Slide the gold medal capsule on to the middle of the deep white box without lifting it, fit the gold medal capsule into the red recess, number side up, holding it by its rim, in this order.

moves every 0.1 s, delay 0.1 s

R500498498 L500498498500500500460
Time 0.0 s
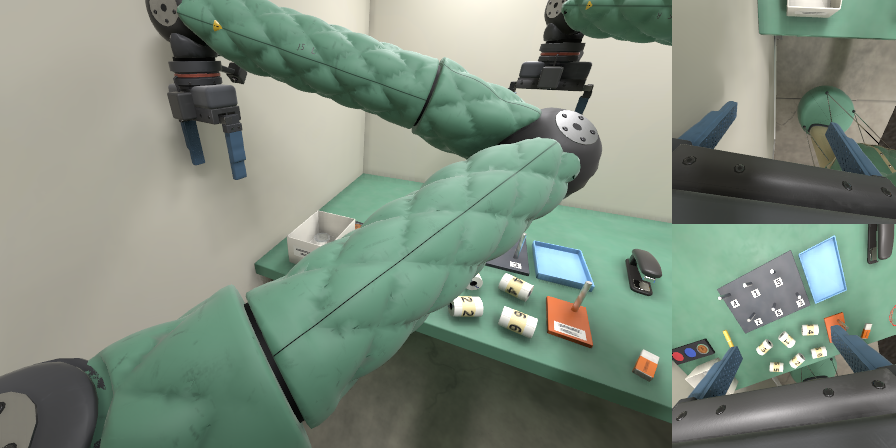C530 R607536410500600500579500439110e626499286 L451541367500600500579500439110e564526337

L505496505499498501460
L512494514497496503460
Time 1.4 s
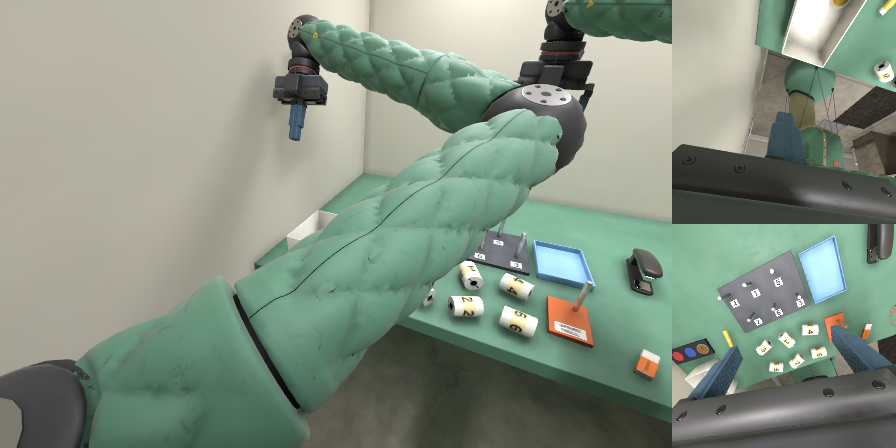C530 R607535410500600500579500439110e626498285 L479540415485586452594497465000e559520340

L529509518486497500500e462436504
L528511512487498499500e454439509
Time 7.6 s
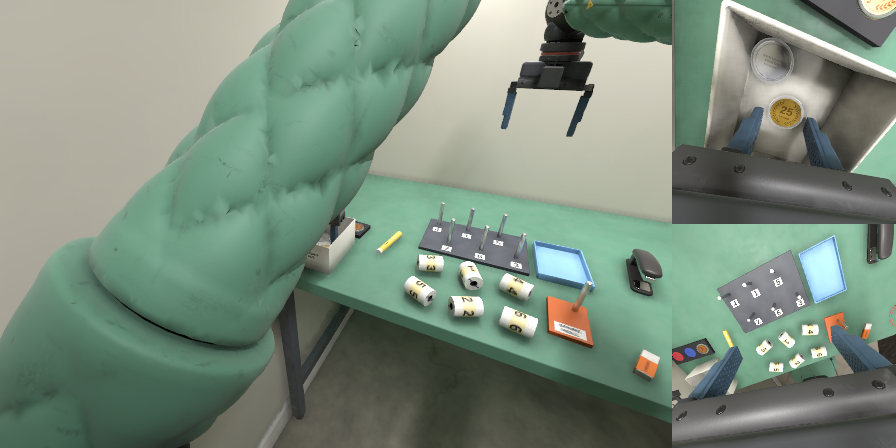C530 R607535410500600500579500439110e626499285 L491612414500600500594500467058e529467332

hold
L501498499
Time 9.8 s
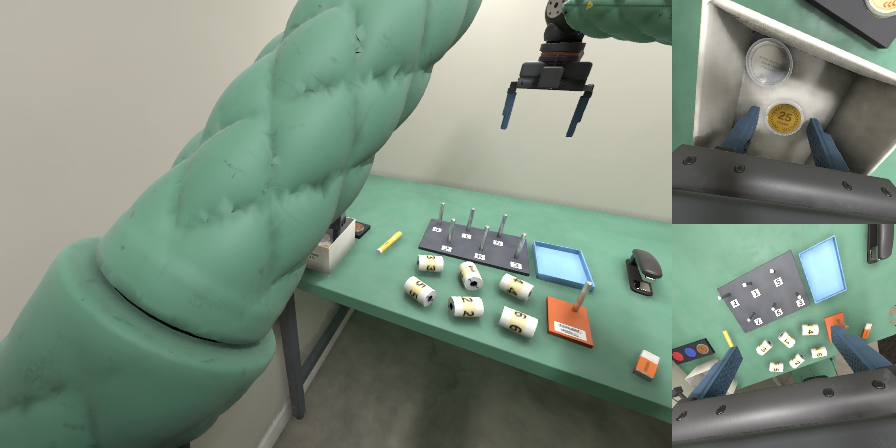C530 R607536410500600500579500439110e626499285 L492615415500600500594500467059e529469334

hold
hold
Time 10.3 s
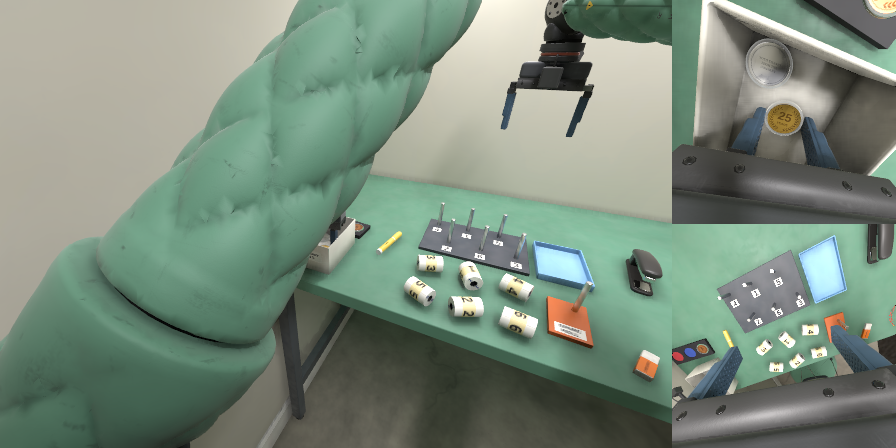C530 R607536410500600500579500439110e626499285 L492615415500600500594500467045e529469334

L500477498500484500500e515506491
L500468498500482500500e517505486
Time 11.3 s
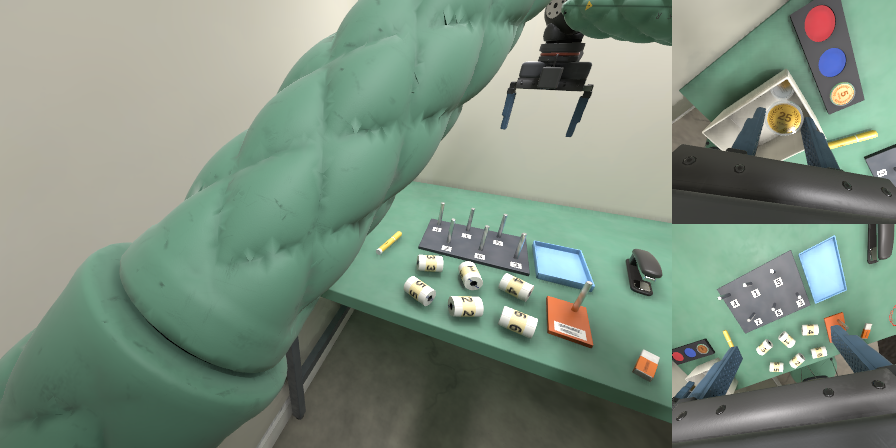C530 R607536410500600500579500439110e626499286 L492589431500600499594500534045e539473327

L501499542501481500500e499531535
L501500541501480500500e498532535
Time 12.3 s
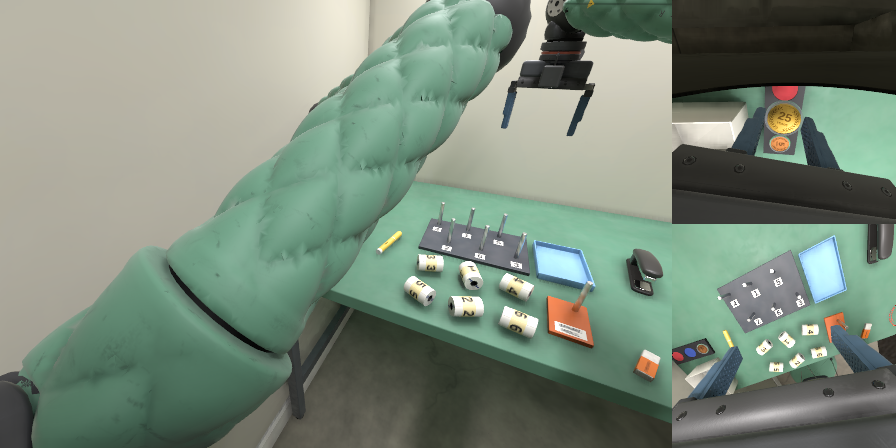C530 R607535410500600500579500439110e626498285 L492592457500600500565500576045e538491346

L499506500501500501500
L498516501502500502500
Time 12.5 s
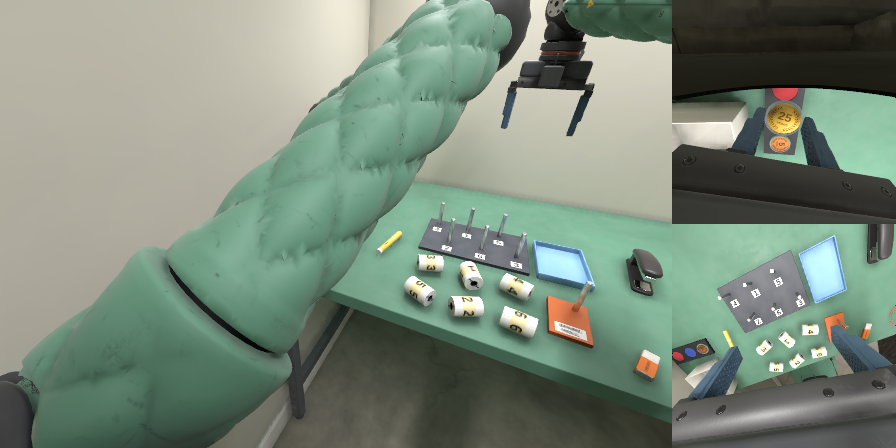C530 R607535410500600500579500439110e626498285 L492592457500600500565500576045e538491347

L496527501502500503500e505524513
L495533502503500504500e505526514
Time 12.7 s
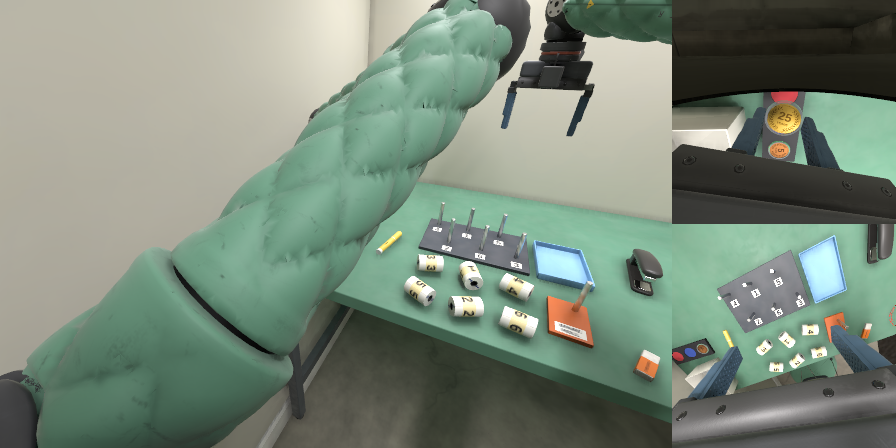C530 R607535410500600500579500439110e626498285 L491596458498600502565500576045e539493347

L495531502504500504500
L496525502504500504500
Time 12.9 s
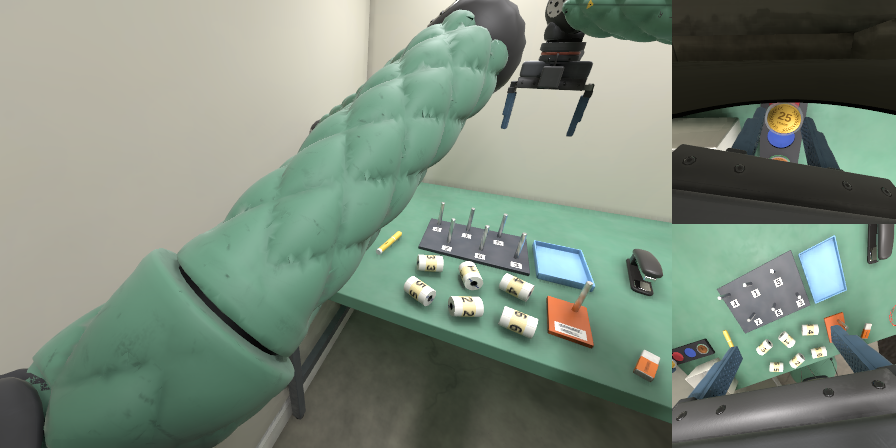C530 R607536410500600500579500439110e626498285 L490604458495600504565500576045e540497349

L497516500503500503500
L498510500502500502500
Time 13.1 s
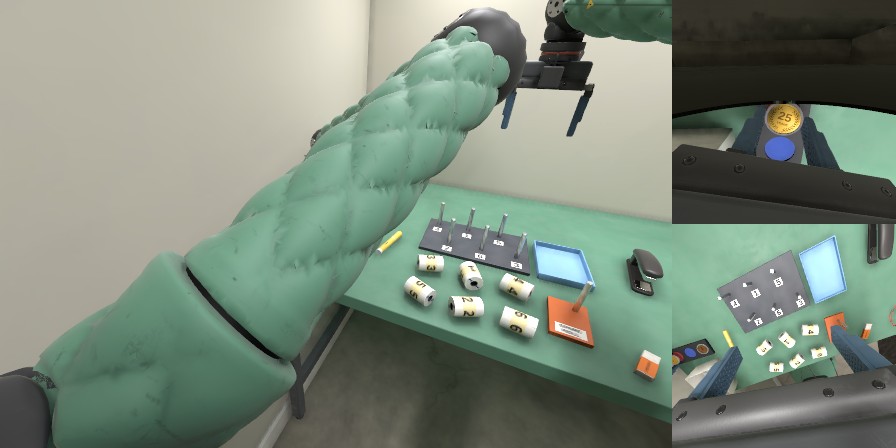C530 R607536410500600500579500439110e626498285 L489609459492599506565500576045e542500350

L500505499502500501500
L500504499501500501500
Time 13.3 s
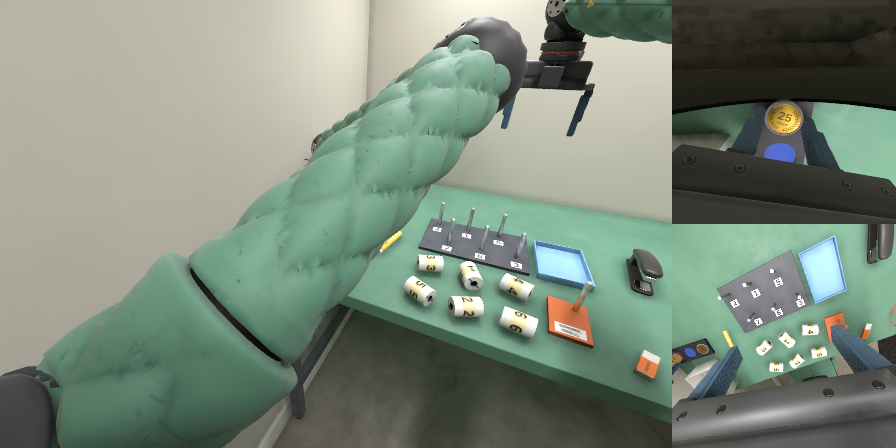C530 R607536410500600500579500439110e626498285 L489612459491599507565500576045e543503350

L502502497
L503500496
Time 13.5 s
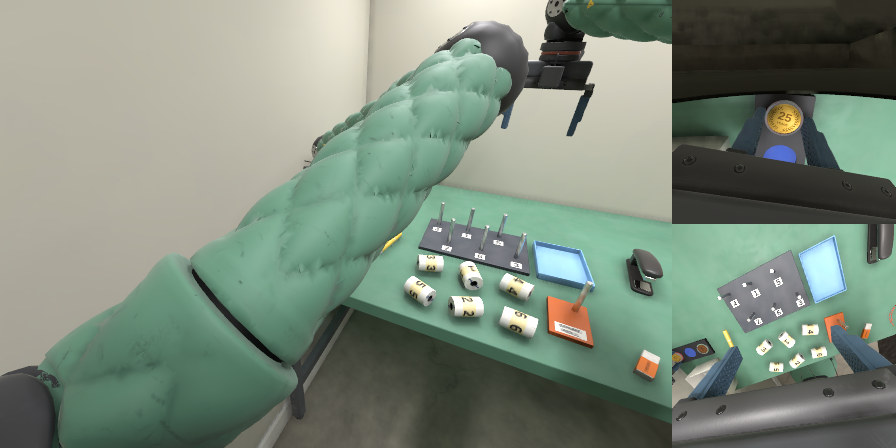C530 R607535410500600500579500439110e626498285 L489613459491599508565500576045e543504350

L503499497498500497500e493504509
L501499498496500495500e486501515
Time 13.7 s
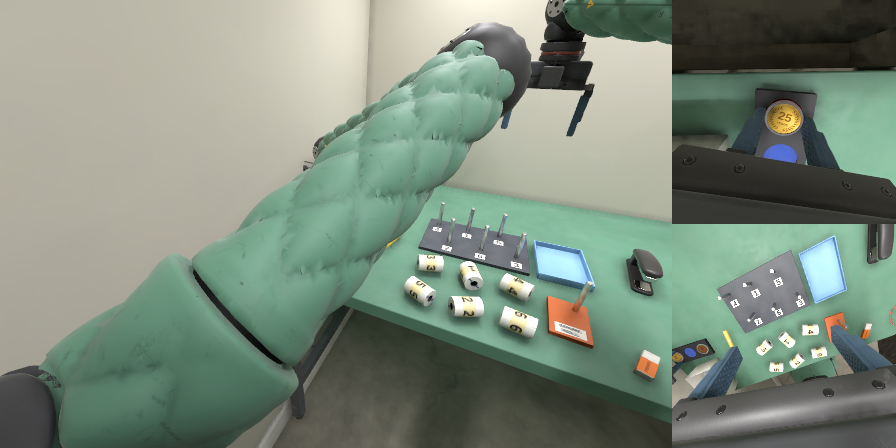C530 R607536410500600500579500439110e626498285 L490613458491599508565500576045e544504349

L499500499495500493500
L500500499495500494500
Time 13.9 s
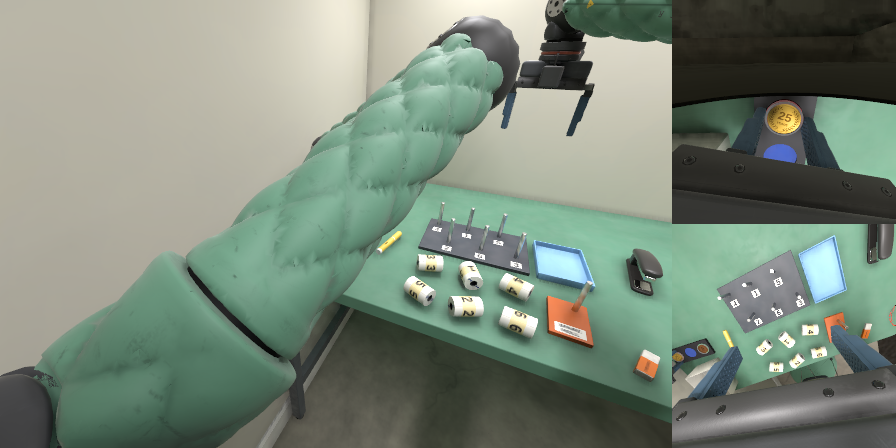C530 R607536410500600500579500439110e626498285 L490614459495600504565500576045e541502351

L501499498496500496500
hold
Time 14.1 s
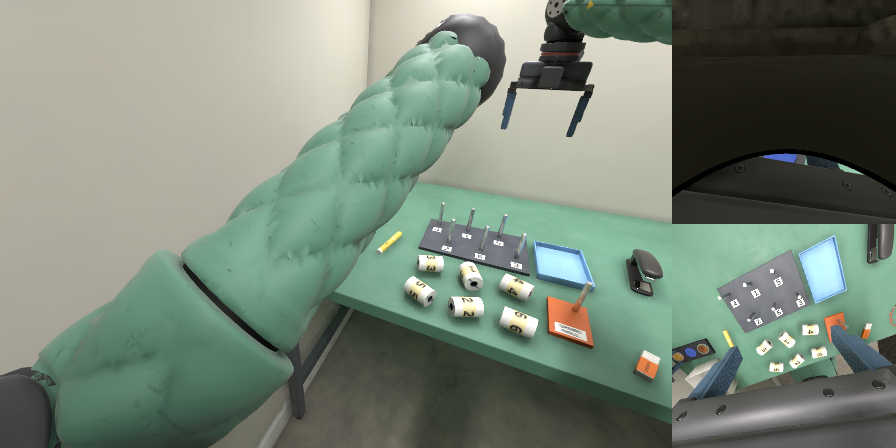C530 R607536410500600500579500439110e627498285 L490614459499600501565500576045e538501354

L500498499
hold
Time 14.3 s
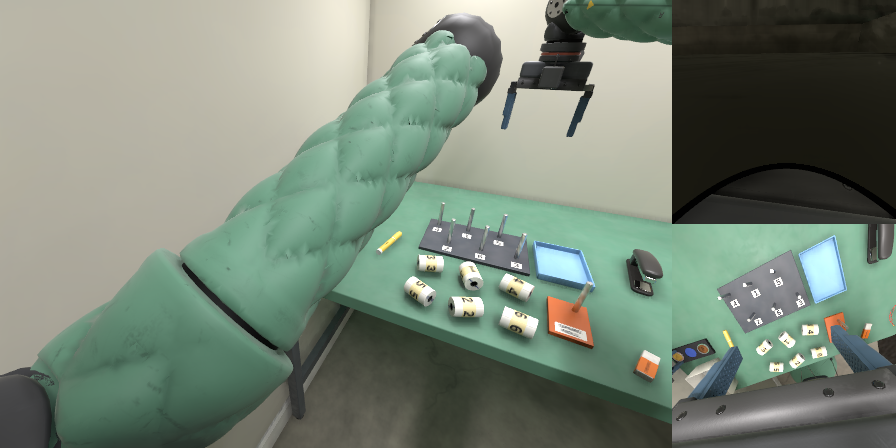C530 R607536410500600500579500439110e627498285 L490614458500600500565500576045e537501354

hold
L500498498501500500510
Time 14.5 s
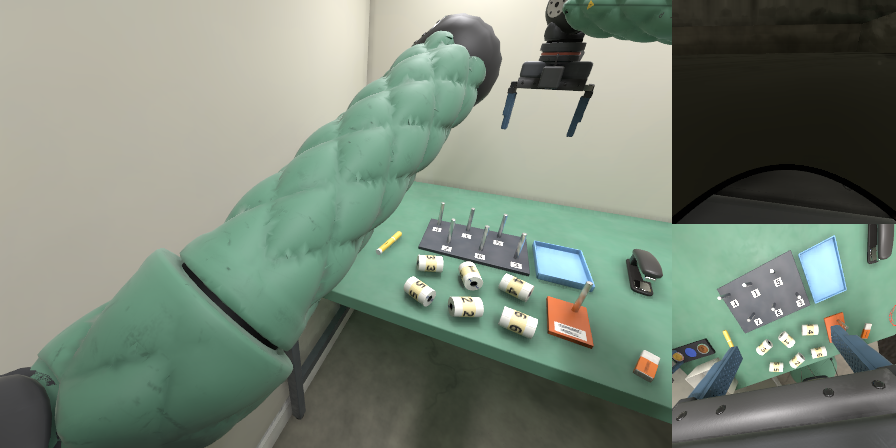C530 R607536410500600500579500439110e627498285 L490614459500600500565500576045e537501355

L500498498501500500507
hold
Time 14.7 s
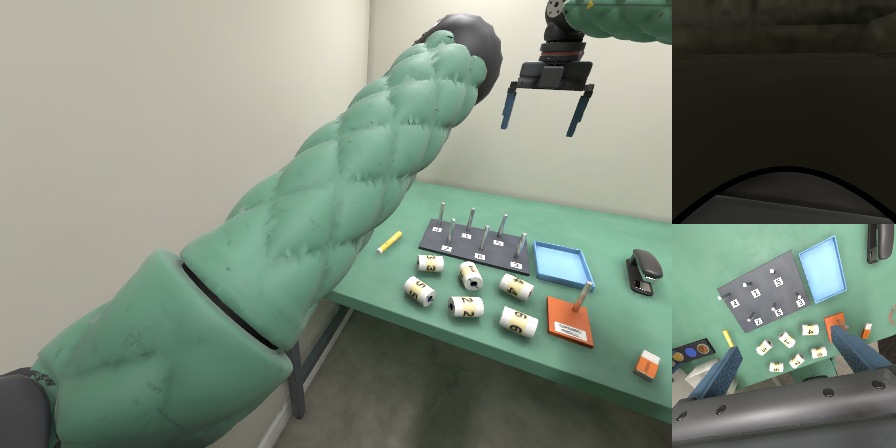C530 R607536410500600500579500439110e627498285 L490614458500600500565500576053e537501354

hold
L500497499
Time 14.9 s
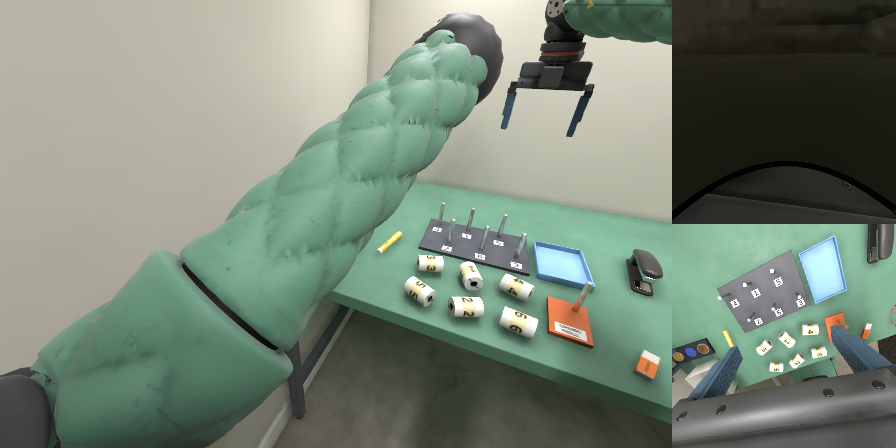C530 R607536410500600500579500439110e627498285 L490614458500600500565500576052e537501354

L500491499
L501483499500500500518
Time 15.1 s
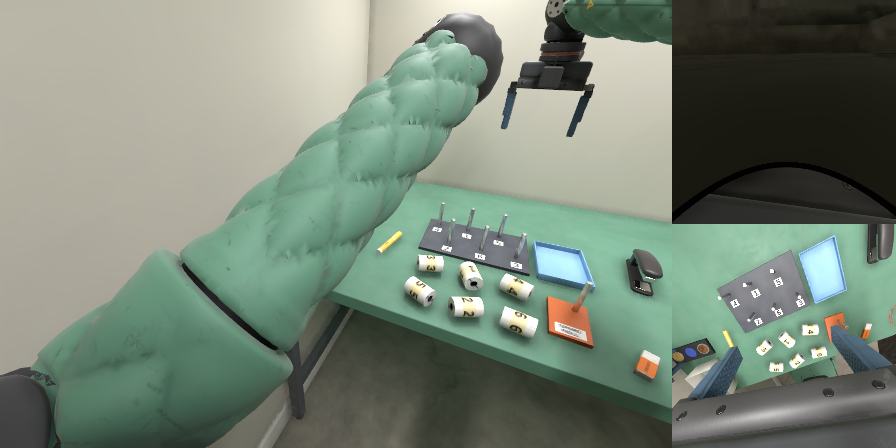C530 R607536410500600500579500439110e627498285 L490614458500600500565500576052e537501354

L505471496e501496496
L509461494e502491492
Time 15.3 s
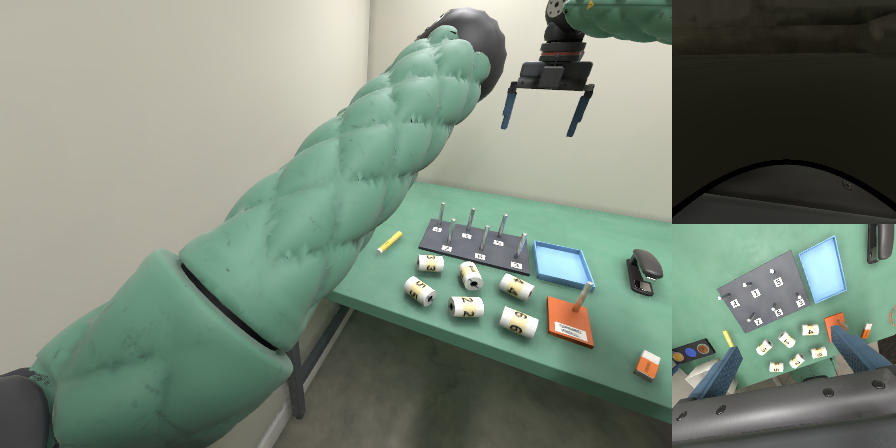C530 R607536410500600500579500439110e627498285 L490610458500600500565500576052e538500353

L511454493e504489488
L512454493e505491488
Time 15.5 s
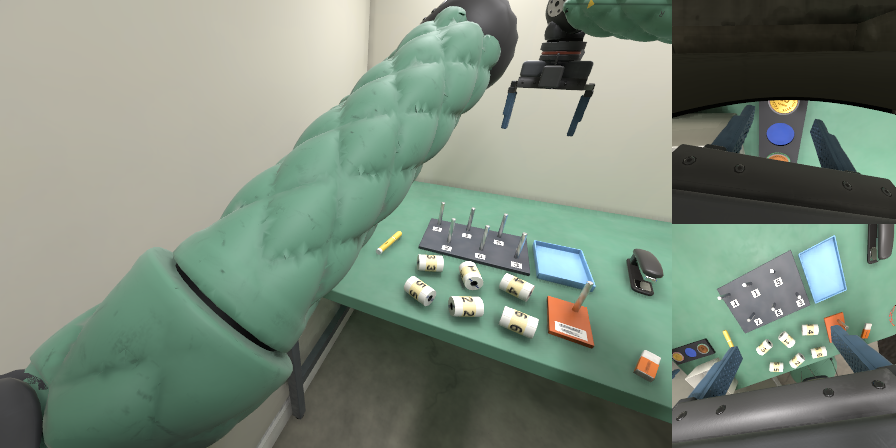C530 R607535410500600500579500439110e627498285 L492601457500600500565500576070e538496350

L511462493e504494491
L508471495e503498495
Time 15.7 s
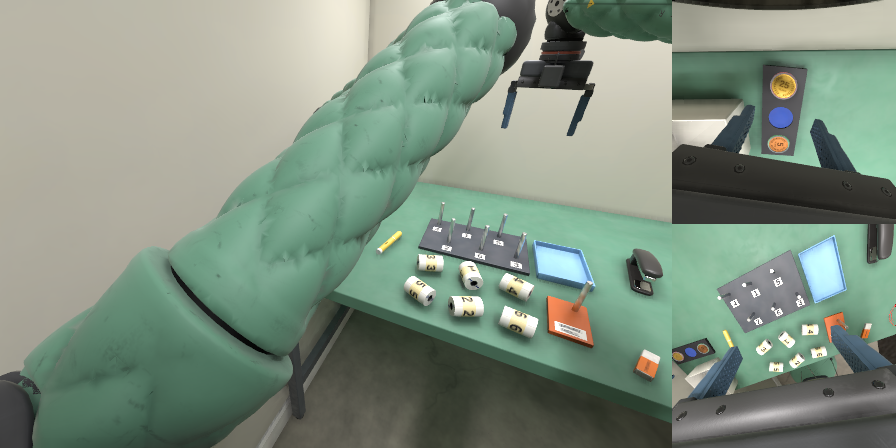C530 R607535410500600500579500439110e627498285 L495592456500600501565500576070e539491346

L504482497
hold
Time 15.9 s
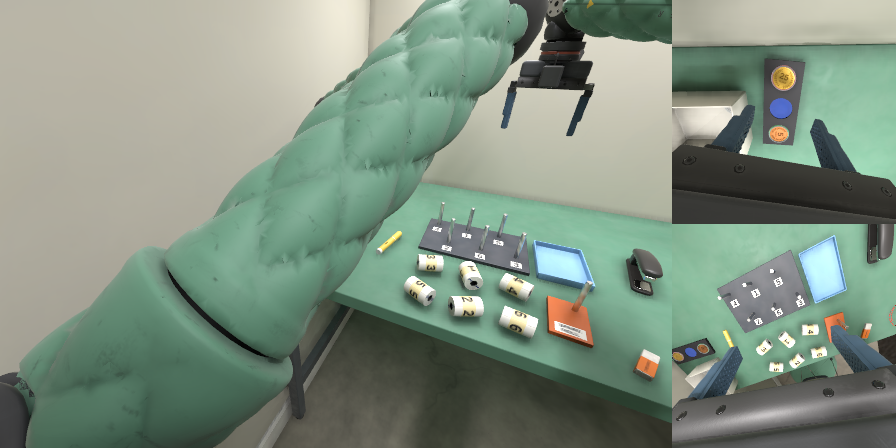C530 R607535410500600500579500439110e626498285 L496587456500600501565500576070e540489343

hold
hold
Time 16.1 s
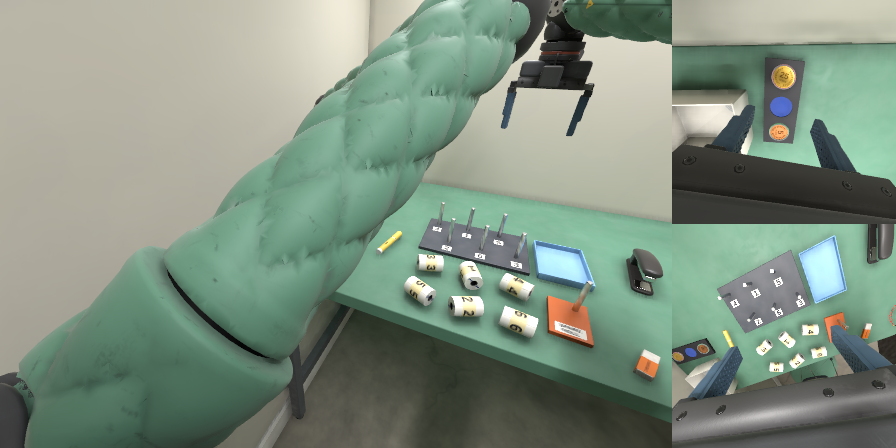C530 R607535410500600500579500439110e626498285 L496586455500600500565500576070e540489343

hold
hold
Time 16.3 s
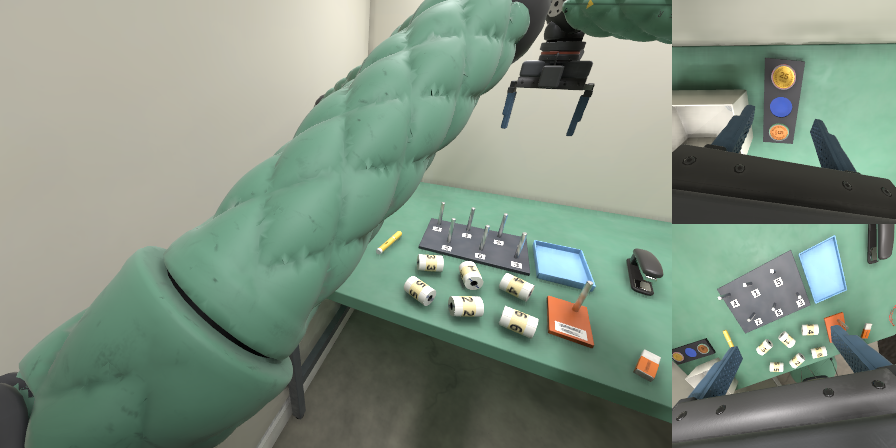C530 R607535410500600500579500439110e626498285 L496586455500600500565500576070e540489343

hold
hold
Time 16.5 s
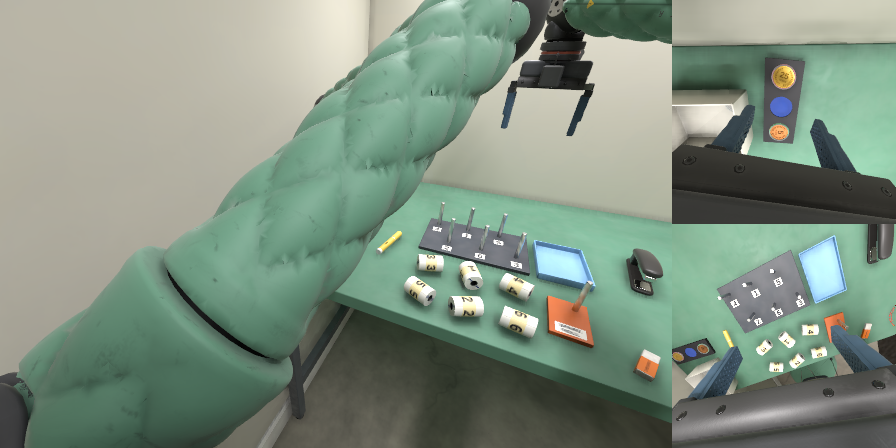C530 R607535410500600500579500439110e626498285 L496586455500600500565500576070e540488343

hold
hold
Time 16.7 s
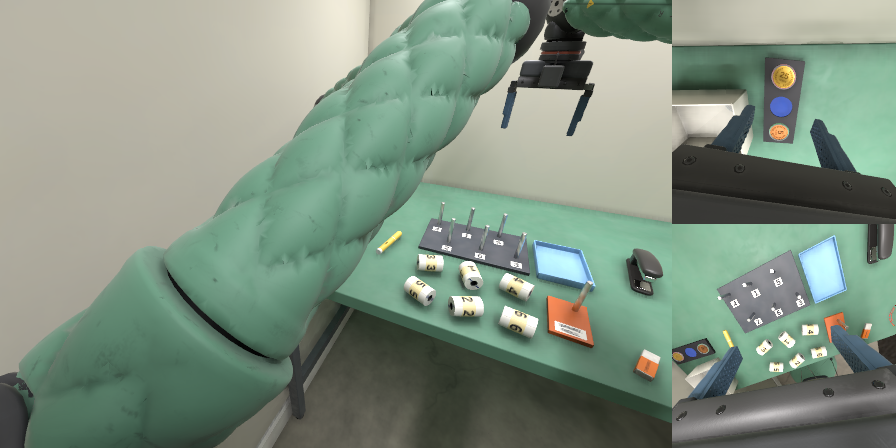C530 R607535410500600500579500439110e626498285 L496586455500600500565500576070e540489343

done
